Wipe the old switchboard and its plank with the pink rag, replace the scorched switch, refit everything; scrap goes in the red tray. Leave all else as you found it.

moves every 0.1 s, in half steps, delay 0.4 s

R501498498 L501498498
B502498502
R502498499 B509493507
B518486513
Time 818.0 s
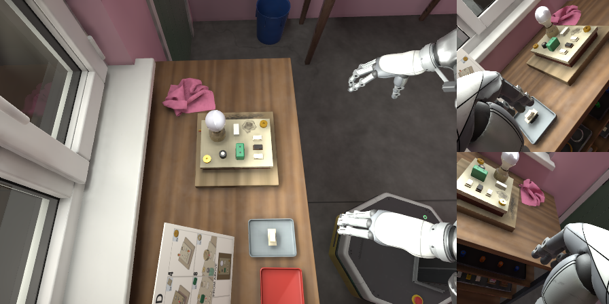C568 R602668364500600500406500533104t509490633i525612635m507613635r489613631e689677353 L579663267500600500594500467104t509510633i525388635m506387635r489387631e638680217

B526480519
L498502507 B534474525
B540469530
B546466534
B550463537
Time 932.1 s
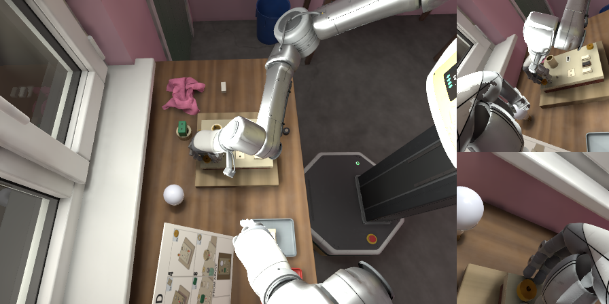C568 R480696324500600499410501543031t515527634i526574635m507574635r489543571e546644392 L513645255500600500551499414073t509510633i516389635m507453580r489457571e589621180

R502500501502492499500t501511495i498492497m499495497r500500497
R502498501500458500500t501514495i499491497m499494497r500500497e492484544
R501498504500422500500t501513496i498490497m500493498r500500497
R502496506500406500500t500510498i499491498m500495499r500500497
R502496506498404499500t500511497m500495499r500500497e494460593
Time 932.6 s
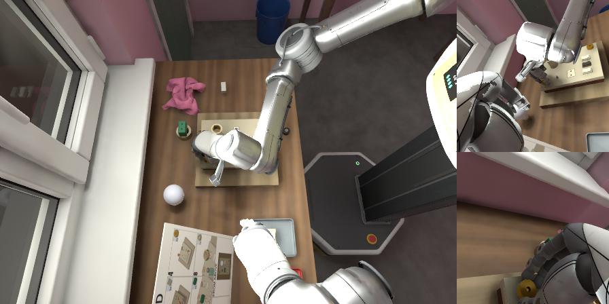C568 R480696323499600500422500563020t516533634i526569636m507568635r489543571e547646384 L513645255500600499551499414073t509510633i516389635m507453580r489457571e589621180

R501498504498404499500t500512497i498491498m500494498r500500497
R501498504498404499500t500513496i498491497r500501497
R501498504498402499500t500513496r500501497e481432557
R501498504498404499500t500513496r500501497
R503498503498412499500t500513496
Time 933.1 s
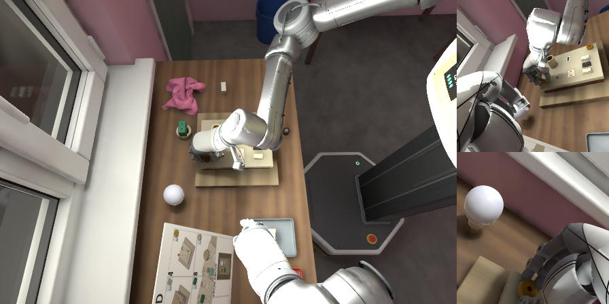C568 R480696324500600501400500502016t516535633i526568636m506566634r489544566e545639403 L514645255500600500551499414073t509510633i516389635m507453580r489457571e589621180

R503498503498420499500t500513496r500501498
R501498504499428498500t500512496
R499498504499436498500t500512496r500502499
R499498504500442500500t500512496e482484459
R499496502500438500500t500512497e503552468
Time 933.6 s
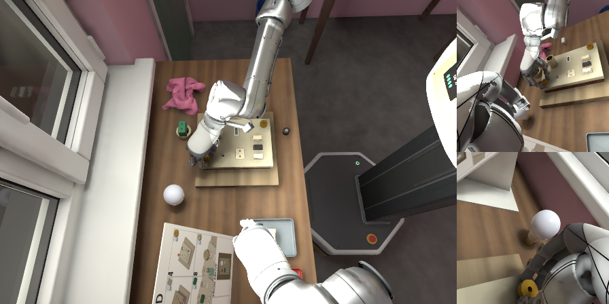C568 R480696324500600501435501424016t516535633i526567635m506566634r489545562e540620416 L513645255500600500551499414073t509510633i516389635m507453580r489457571e589621180

R499498504501422498500t500512497e505574444
R501498504501422498500t500508498i499495499m500497499
R502498501499454498500t500501500i500499500m500499500
R502496501499484498500t500499500i500500499m500500499
R503494503t500499500i500501500m500501500
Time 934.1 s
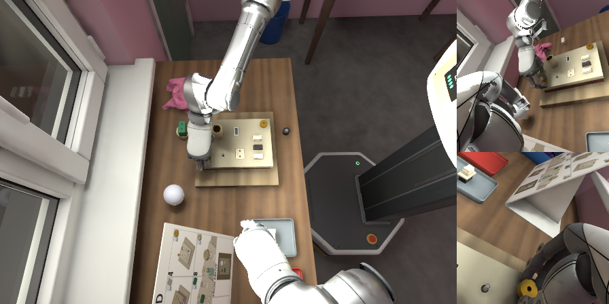C568 R479696324499600501491501400016t516534633i526568635m506566634r489547560e534610408 L514645255500600500551500414073t509510633i516389635m507453580r489457571e589621180

R503494503502512499500t500499500
R503496503502548501500t500499500i499501500m500501500
R504496505501576502500t499496500i499503500m500504500
R506496505498580501500t499494500i499506499m500507500r500498504
R505498503496576501500m500507500r500499505e517506545
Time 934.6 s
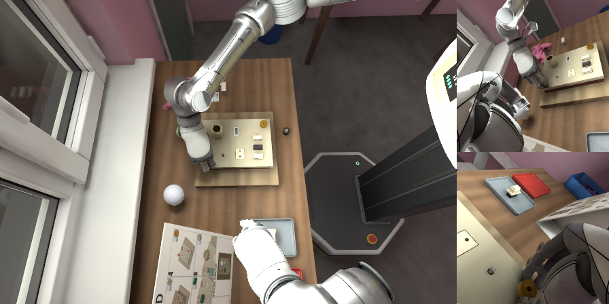C568 R479696324500600500528500404019t516533634i527570635m506568635r489547560e533616399 L513645255500600500551499414073t509510633i516389635m507453580r489457571e589621180

R506500498496574501500i500503500m500504500r500499506
R508500498498576501500t500498500r500499506
R506498498499582502500i500499500r500499505
R502498499499590504500i500499500r500498504
R502498501499596504500
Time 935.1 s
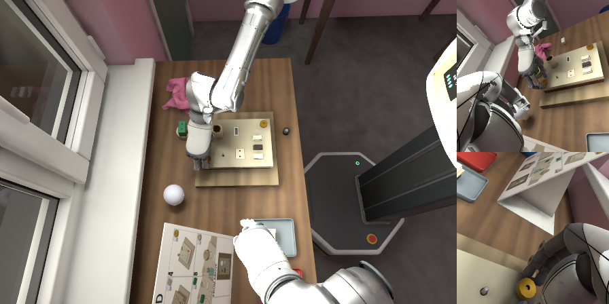C568 R479696324500600502469502405031t515528634i526575635m506574635r489545563e536613413 L514645255500600500551499414073t509510633i516389635m507453580r489457571e589621180

R502500499499598504500
R502500499501598504500r500500501
R502500499501598502500e509550410
R502500499502598501500t500501500i500498500m500499500
R502502501502598501500t501504501i500495500m500496501
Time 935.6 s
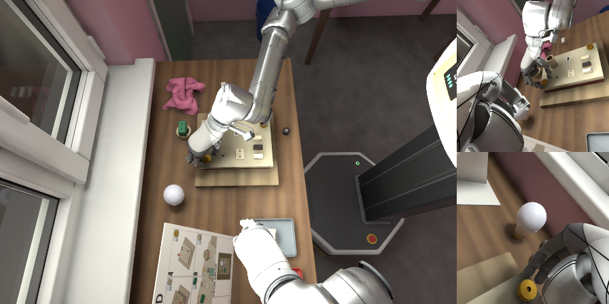C568 R480696324501600500411501455033t515526634i526575635m506576635r489543570e545634413 L514645255500600500551499414073t509510633i516389635m507453580r489457571e589621180

R504500501502590501500t501507501i500492500m500492501e502518393
R504500501504554501500t502510500i500490500m500490500
R502498501504520501500t500502499i500498499m500498499
Rt500505498i499497498m500499498r500500498
Rt501511496i498495497m500497497r500500497
